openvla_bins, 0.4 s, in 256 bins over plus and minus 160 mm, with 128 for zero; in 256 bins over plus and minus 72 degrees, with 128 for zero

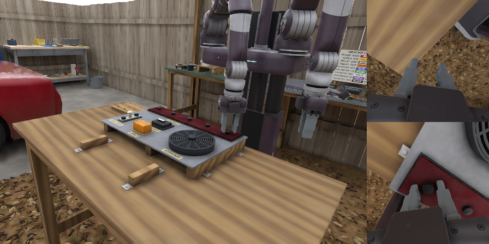R 175 26 906, -5 93 35, -100 -3 -5, 32. L 399 32 771, -5 94 35, 19 -33 92, 35. Base. Camera 413, 5 -94 -35

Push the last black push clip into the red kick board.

131 83 111 128 128 128 86 128 128 128 128 128 128 94 128 128 128
